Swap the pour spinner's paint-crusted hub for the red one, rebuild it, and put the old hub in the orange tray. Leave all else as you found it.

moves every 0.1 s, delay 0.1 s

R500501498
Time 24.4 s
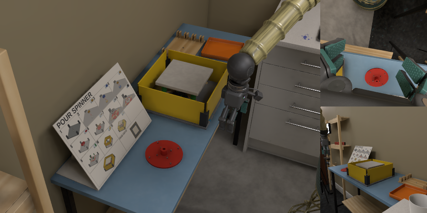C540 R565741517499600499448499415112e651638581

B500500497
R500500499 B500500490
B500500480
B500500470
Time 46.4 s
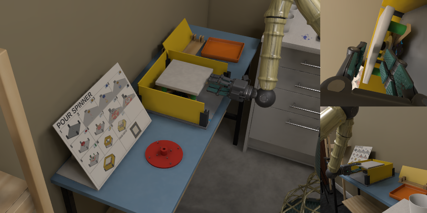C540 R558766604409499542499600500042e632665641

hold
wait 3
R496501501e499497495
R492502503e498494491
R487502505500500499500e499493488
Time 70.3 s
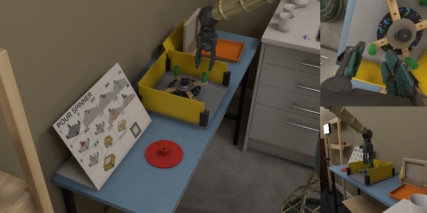C540 R551754626499600500408499539046e645637580

hold
R500505501501500500492
R500511501
R500519500
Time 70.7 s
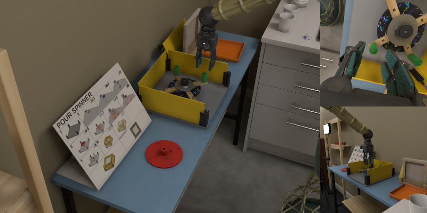C540 R552755627499600500410499543046e644637579

R501525500
R500526501
R500522500
R500515500
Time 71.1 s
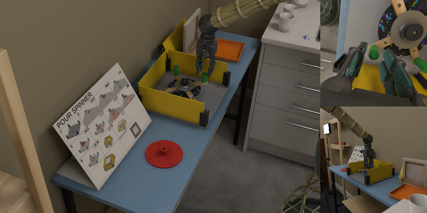C540 R552766627499600500410499543038e639641581

R500508500
R500503500
hold
hold
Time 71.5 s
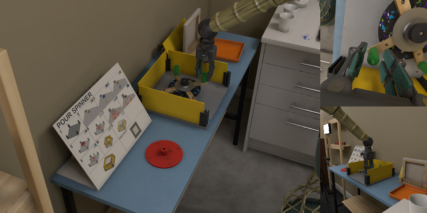C540 R552769627499600501410499543038e638641581

R500499499500500500462
hold
hold
R500500500
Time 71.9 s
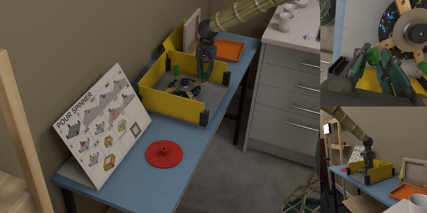C540 R552769627499600501410499543021e638641581

hold
hold
R500495500
R501490500
R501487500
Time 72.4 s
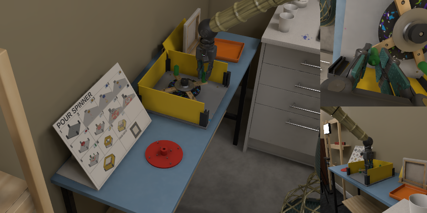C540 R552769627499600500410499543020e638641581

R500487501
R498492508
R497498516
R496504527
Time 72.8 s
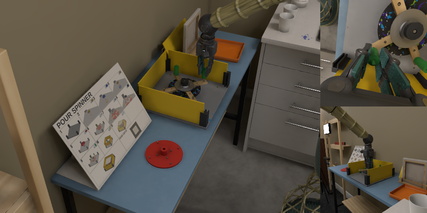C540 R552764629499600501410499543020e640640581

R495510534
R496521528
R497532517
R499535507e485512516
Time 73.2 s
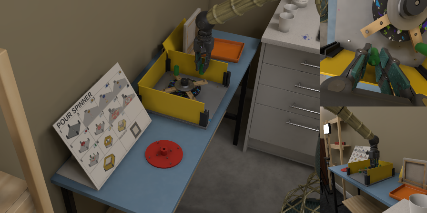C540 R550769641500600500410500543020e636643590

R499532502e488511512
R500522500e491508506
R500512499e495504502
Re498501501
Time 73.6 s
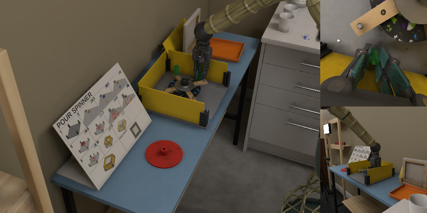C540 R549782643500600500410499543020e630648595

R500501499
hold
hold
R500501499500500500520
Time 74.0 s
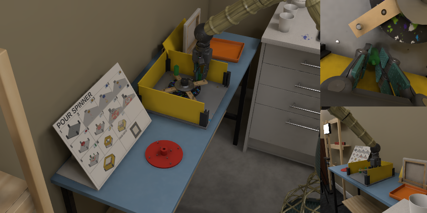C540 R549783643499600501410499543020e630648595

hold
hold
R500499500
hold
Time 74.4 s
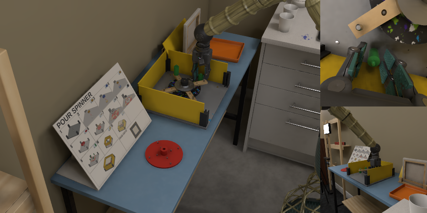C540 R549783643500600501410499543040e630649595

hold
hold
R500493500
R500485500
R501475499
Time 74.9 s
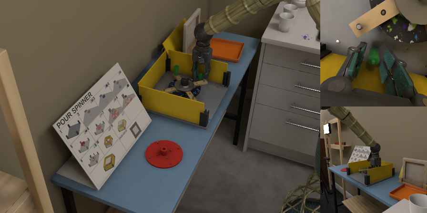C540 R549781643499600501410499543040e630648595

R499468499
R492462499
R483462499499500500506
R469464499
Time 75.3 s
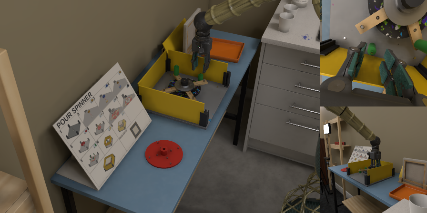C540 R546765642499600500410499543040e635644592

R458470498
R452480498
R454490498
R464496498
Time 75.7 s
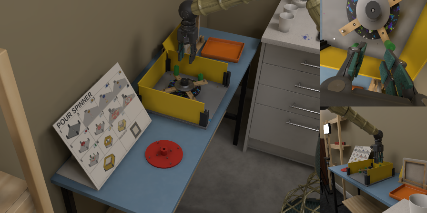C540 R529755642500600500410500543041e629648592

R476499499
R488500499
hold
hold
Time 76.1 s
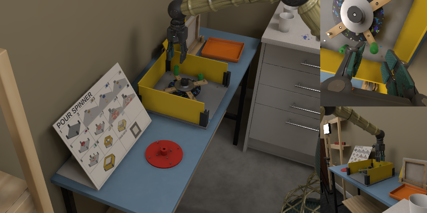C540 R520755642500600500410500543046e622655593

hold
R500505500501499500492
R500511501
R500519500500500500500
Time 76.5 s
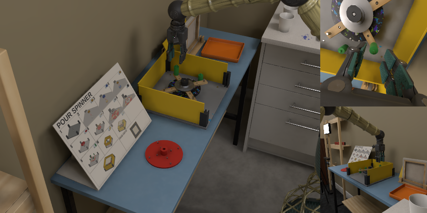C540 R520756642499600500409499542038e622655593

R500524500
R500524500
R500521500
R500514500
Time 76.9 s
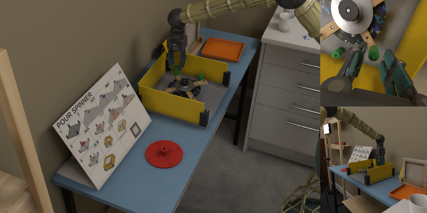C540 R520766642500600500410500543038e619658594

R500508500
hold
R500501499
R500500499500500500462
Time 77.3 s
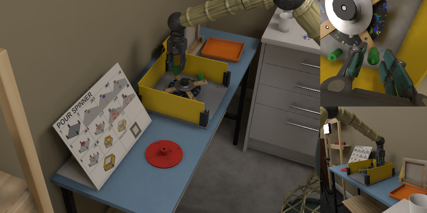C540 R520769642499600500410499543038e618659594

hold
R500500500
hold
hold
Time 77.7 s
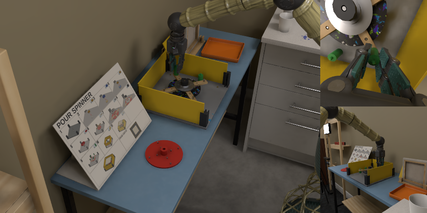C540 R520769642499600500410499543020e618659594

hold
R500495500
R500489500
R501486500
R502487500
R507492504
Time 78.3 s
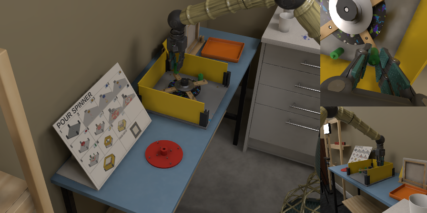C540 R520766642499600500410499543020e619658594

R514498509
R524504515
R530509518
R524520515
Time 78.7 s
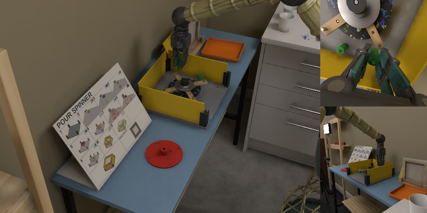C540 R528765647499600500410499543020e624653596

R514531509
R506537504
R502532501
R500520499
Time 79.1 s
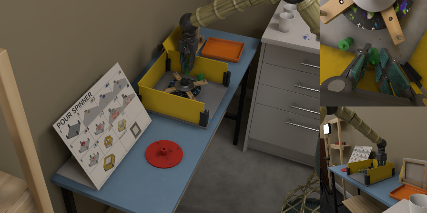C540 R534778651500600500409500542020e621657600

R500512499
hold
hold
R500501500500500500520
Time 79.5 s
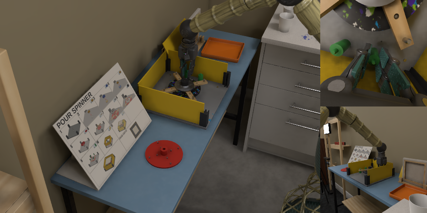C540 R534782650499600500410499543020e620658600

hold
hold
R500500499
hold
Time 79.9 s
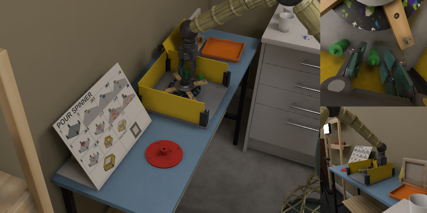C540 R534783651499600500410499543040e620658600

hold
hold
R500493500
R500485500
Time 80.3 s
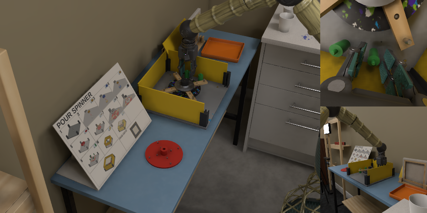C540 R534783650499600500410499543040e620658600

R501474500e511489499
R500467498
R499463491500502500500
R497465481500504500520
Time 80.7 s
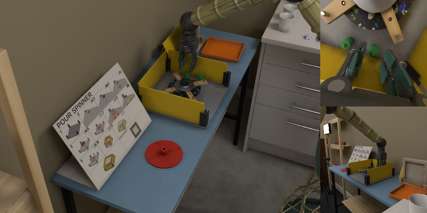C540 R534771650499600500410499543040e624654599

R495471467500508500500
R493478455500511500500e506492465
R492488449500512500500e507493476
R493496450500512500500e508493490
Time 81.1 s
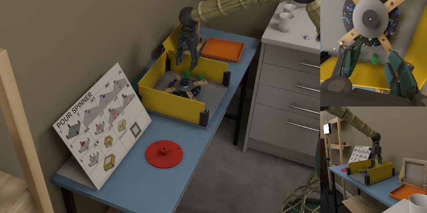C540 R531759634499600501416499554060e628649587

R495500461499509500500e505496494
R496500474499506500500e502498496
R498500486e501499500
R500500496500501500500e500500502
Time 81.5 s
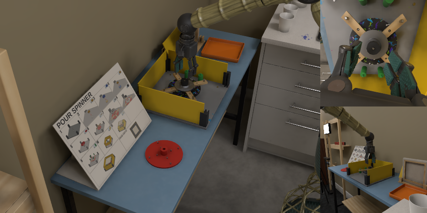C540 R529759619499600501423499564060e630647582

hold
R500500500
hold
hold
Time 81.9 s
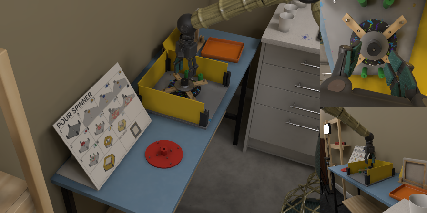C540 R529759619499600500424499564060e631647583

R499507499500500500488
R499514499
R499521499
R499523500
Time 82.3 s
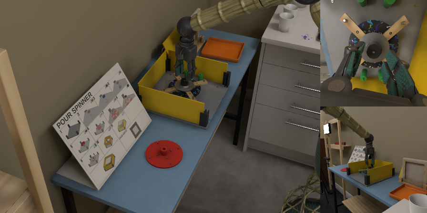C540 R529763619499600500424499564048e629648583

R499518500
R500512499
hold
R501501500
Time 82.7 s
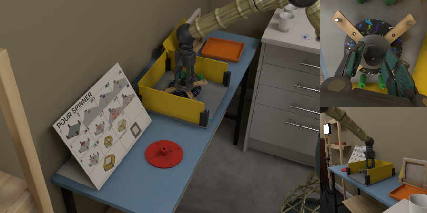C540 R528770619499600500424499564048e626651583

hold
R500500500500500500460
R500499500500500500460
R500499500500500500460
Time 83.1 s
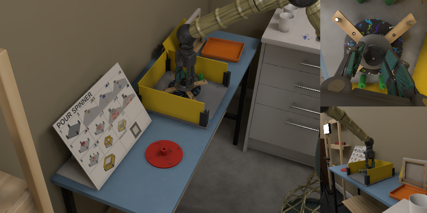C540 R529770619499600500423499564042e626651583

R500500500500500500466
hold
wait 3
R500499500500493500500
R500499500500482500500
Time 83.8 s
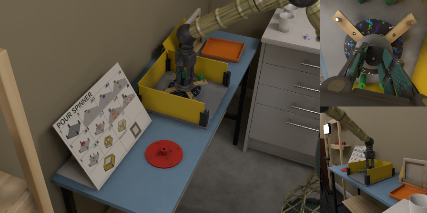C540 R529770619499600500423499564033e626651583

R500499500500466499500
R500499500500454499500e507497538
R500499500500448500500
R500499500499446499500
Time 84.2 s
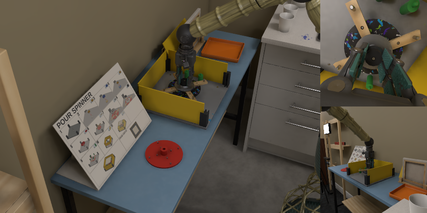C540 R529770619499600501403499524033e628649593

R500499500500447499500
R500499500500447499500e507506543
R500499500500448499500
R500499500500447499500
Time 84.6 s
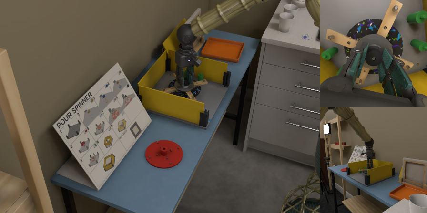C540 R529770619499600501415499447033e632650611

R500500500500447499500
R500500500500448499500e504515538
R500500500500448499500
R500500500500447499500
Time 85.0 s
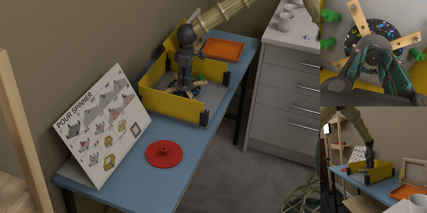C540 R529770619499600500478500402033e634655628

R500500499501447499500e502519532
R500500499501447500500
R500500499500447500500
R500500500500448500500
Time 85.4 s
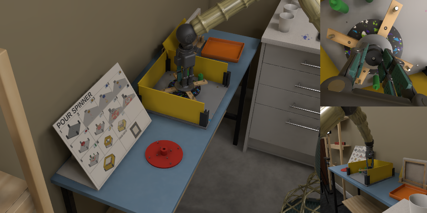C540 R529770619499600500555500416033e636663643

R500500500500447500500e501521526
R500500500500447500500
R500500499500447500500
R500500499500448500500e499521521
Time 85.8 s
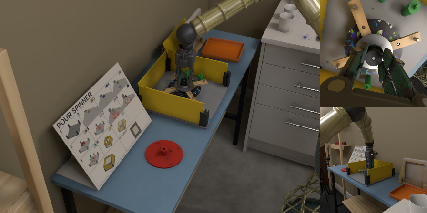C540 R529770619499600500598501481033e636672653

R500500499500447500500
R500500499500447500500
R500500499500447500500e499520516
R500500499500447500500
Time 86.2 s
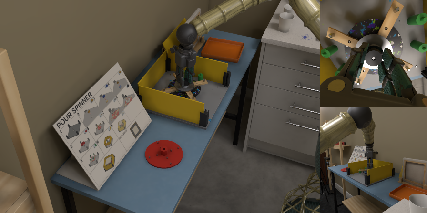C540 R529770619499600500583501556033e636680661

R500500499500447499500
R500500499500447499500e498519512
R500500499500447500500
R500500499500451500500
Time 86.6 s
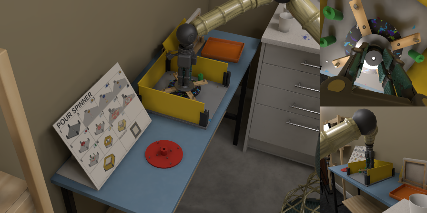C540 R529770619499600500518500598033e636688667

R500500499500469500500e498511505
R500501499500489500515
hold
hold
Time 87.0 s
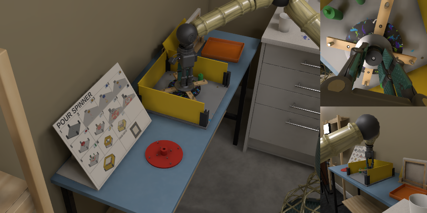C540 R529770619499600500471500596033e636693670

hold
R500499500500504500500
R500499500500522500500
R500499499500542500500e500487492
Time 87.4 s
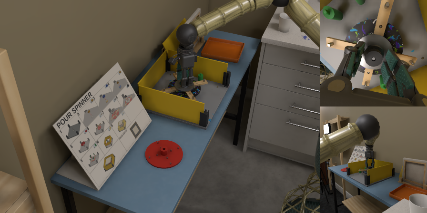C540 R528770619499600500473500596048e635693670

R500500499501551500500
R500499499500553500500e501482488
R500499499500554500500
R500499500500553500500e501483488
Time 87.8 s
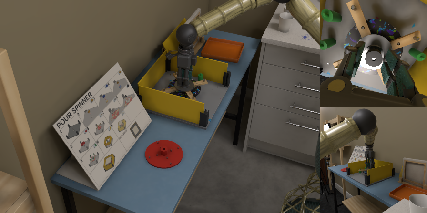C540 R528770619499600500541500591048e636686666

R500500500500553500500
R500500500500553500500
R500499500501553500500e501481483
R500499499501553500500
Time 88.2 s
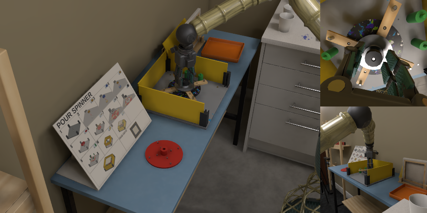C540 R528770619500600500594500534048e636678659

R500499500500553500500
R500499499500554501500e500480478
R500499499500554501500
R501500500500554500500
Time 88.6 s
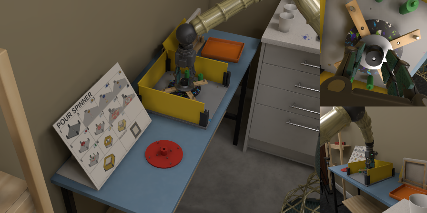C540 R528770619499600500590501456048e636670651

R500500500500553500500
R500499499500553500500e497482471
R500499499500553500500
R500500500500553500500
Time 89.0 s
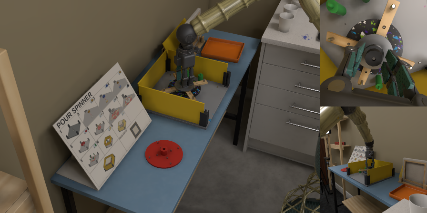C540 R528770619499600500530500405048e635661638

R500499500500553500500e496484466
R500499499500553500500
R500499500500553500500
R500500500500553500500e494490462
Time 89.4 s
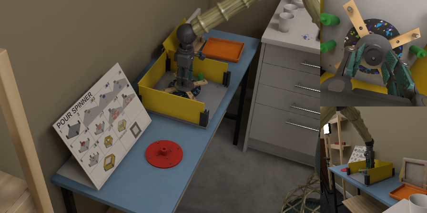C540 R528770619499600500453499412048e634654624

R500499499501553500500
R501500499500553500500
R500500499500553500500e493496462
R500500500500553500500
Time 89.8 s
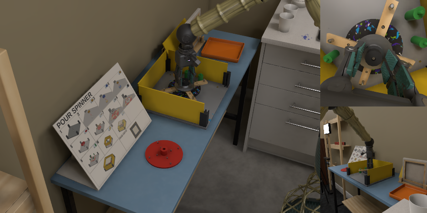C540 R529770619499600500404499472048e631650606

R500500500500552500500
R500499499500552500500
R500499499500550500500
R500500500500547500500e494503477
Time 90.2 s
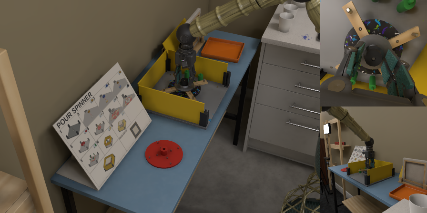C540 R529770619499600500413500550048e627650589

R500500501500546500500e498501493
R500500501500546500500e500500499
R500500500500546500500e500500500
R500500499500546500500e500500500
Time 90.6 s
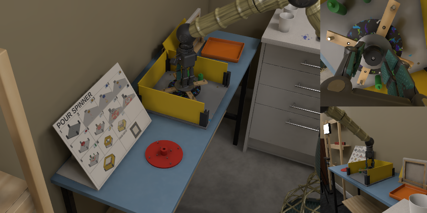C540 R529770619499600500466500594048e626651583

R500500500500542500500e501500503
R500500500500525500500e501499504
R500499500500508500500
hold
